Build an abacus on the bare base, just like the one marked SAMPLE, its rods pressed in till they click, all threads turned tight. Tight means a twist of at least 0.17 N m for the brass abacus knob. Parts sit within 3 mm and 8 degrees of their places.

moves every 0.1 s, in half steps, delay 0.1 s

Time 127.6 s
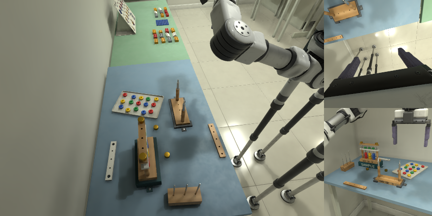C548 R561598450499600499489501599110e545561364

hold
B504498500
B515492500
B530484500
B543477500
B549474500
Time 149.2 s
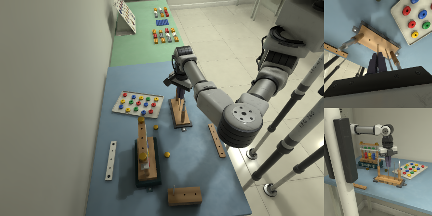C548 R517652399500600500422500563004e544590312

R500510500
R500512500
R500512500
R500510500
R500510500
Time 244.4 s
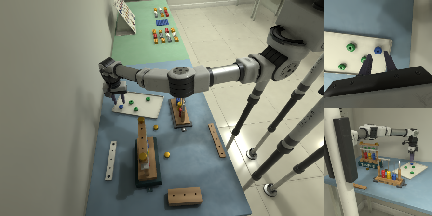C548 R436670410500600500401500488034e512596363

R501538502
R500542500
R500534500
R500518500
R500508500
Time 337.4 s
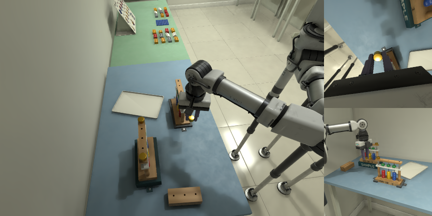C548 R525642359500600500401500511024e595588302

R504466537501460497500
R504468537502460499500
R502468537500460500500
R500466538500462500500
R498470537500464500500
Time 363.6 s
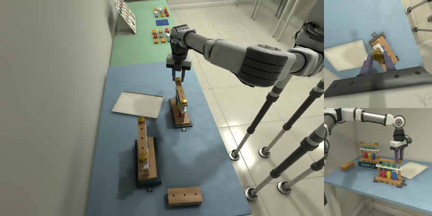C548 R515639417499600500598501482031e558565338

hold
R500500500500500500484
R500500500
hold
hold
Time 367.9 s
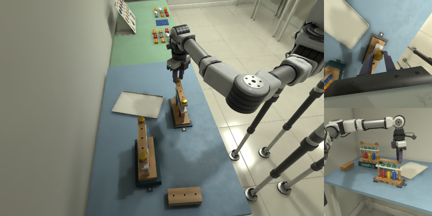C548 R514639417499600501567500574031e555585335

R501500502502384499500
R500500500501384497500
R500500500501384497500
R500500500501384497500
R500500500502384499500
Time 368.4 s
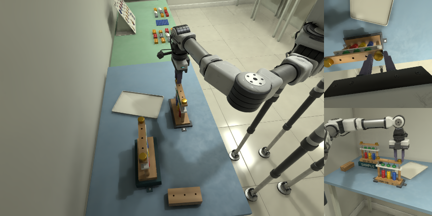C548 R514639417499600500470499596031e555583335

R500500500502384499500
R502500499501384497500
R500500500501384497500e501490502
R500500500502384499500
R500500500502384499500
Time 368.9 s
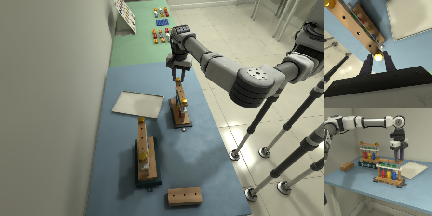C548 R514639417499600500403499523031e555580336

R500500500501384497500
R500500500501384497500
R500500500499384498500e501488502
R500500500500384500500
R500500500502384499500
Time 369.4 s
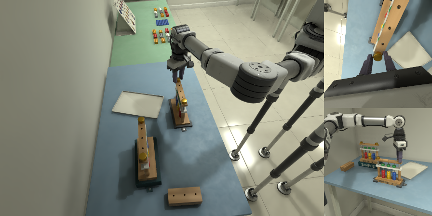C548 R514639417499600500431499428031e556576336

R500500500502384499500
R500500500501384497500
R501500502501384497500
R500500500502384499500
R500500500500384500500e505480502
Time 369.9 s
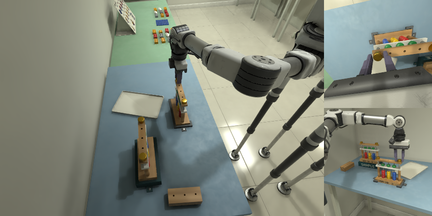C548 R514639417500600500528500404031e556571337

R500498500499384498500
R500500500501384497500
R500500500502390499500
R502500499502430499500
R500500500500472500500
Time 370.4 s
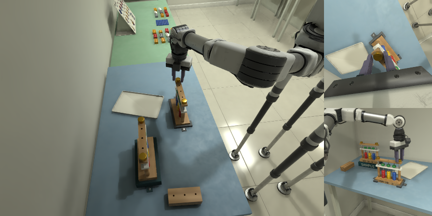C548 R515639417499600500597501474031e558564338

hold
R500500500500500500484
hold
hold
hold
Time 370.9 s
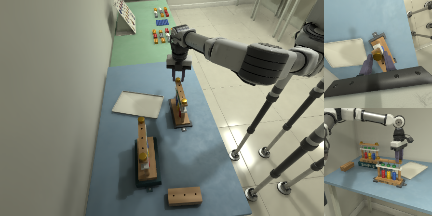C548 R515639417499600500599501486031e558563339

hold
hold
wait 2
R500500500498546501500
R500500500499592503500
R500500500499614503500
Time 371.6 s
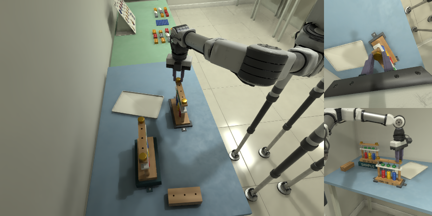C548 R515639417499600500594501466024e558564339

R500500500499614503500
R500500500499614503500
R500500500501614502500
R499500498501616502500
R499500498501616502500
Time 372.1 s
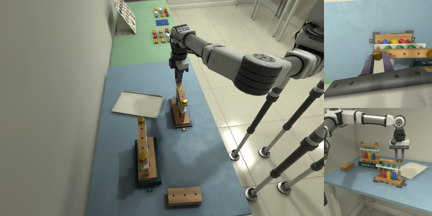C548 R515639417499600500520500402024e557570337

R499500498499614503500
R499500498499614503500
R499500498499614503500
R499500498499616503500
R501500496499616503500
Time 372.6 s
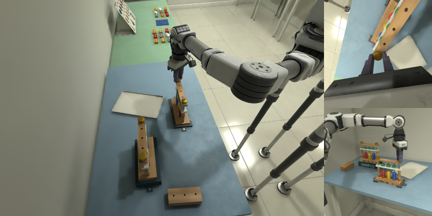C548 R514639417499600501426500433024e556576336

R501500496497614503500
R501500496497614503500
R499500498497614503500
R499502498499614503500
R499500498499614503500
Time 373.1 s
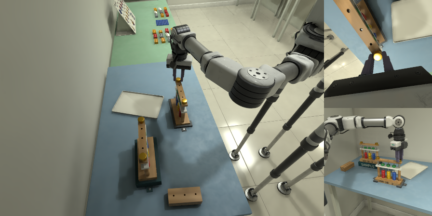C548 R515639417499600501404499529024e555580335

R499500496499616503500
R499500498499612503500
R499500498499588503500
R499500498499564503500
R499500498499554503500
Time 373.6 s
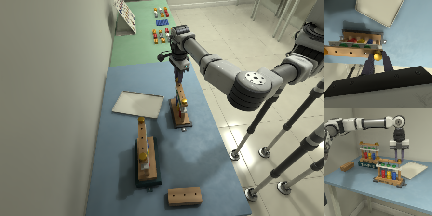C548 R515639417500600501464499593024e555583335

R499500498501550502500
R500500500500538500500
R500500500500524500500
R500500500500518500500
R501500497500518500500
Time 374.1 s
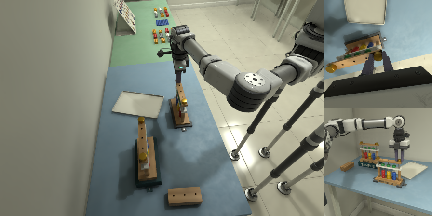C548 R514639417499600501497499600024e555584335

R501500497500518500500
R501500497500516500500
R499500498498516501500
R500500500500494500500
hold
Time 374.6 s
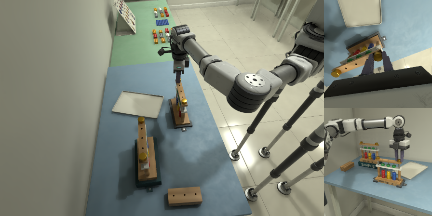C548 R514639417499600501510499599024e555584335

hold
hold
hold
R502500499500530500500
R502500499500562500500
R499500498499578503500
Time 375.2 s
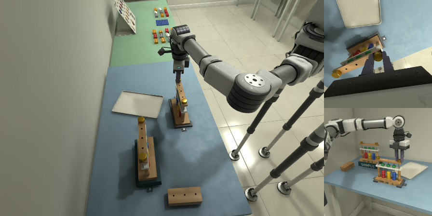C548 R515639417499600501518499598024e555584335

R499500498499576503500
R499500498498550501500
hold
hold
R499500498500502500500
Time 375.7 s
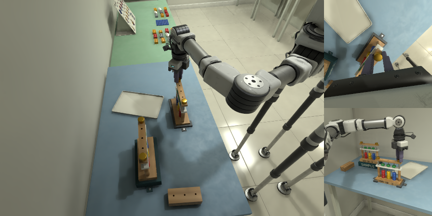C548 R515639417500600501557499582024e555585336

hold
R499500498500502500511
hold
hold
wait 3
R500496500
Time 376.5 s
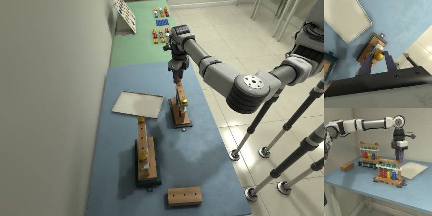C548 R514639417500600501557499582035e555585335

R500474500
R500446500500500500525
R500422500
R502412499
R500422500
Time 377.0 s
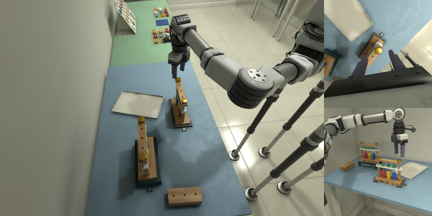C548 R514627417499600501557499582060e555581336

R501440502
R501468502
hold
hold
hold
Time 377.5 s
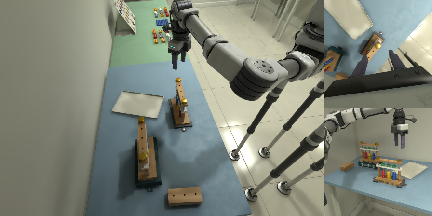C548 R515617417500600501557499582060e555574337

hold
hold
hold
hold
hold
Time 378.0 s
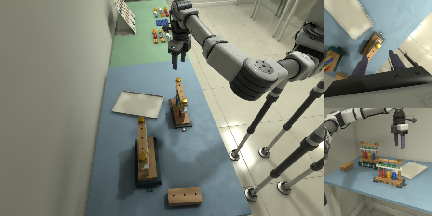C548 R515617417500600501557499582060e555574337

hold
hold
hold
hold
hold
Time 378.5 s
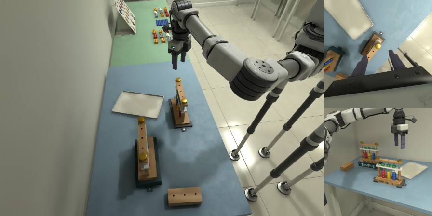C548 R515617417500600501557499582060e555574337

done
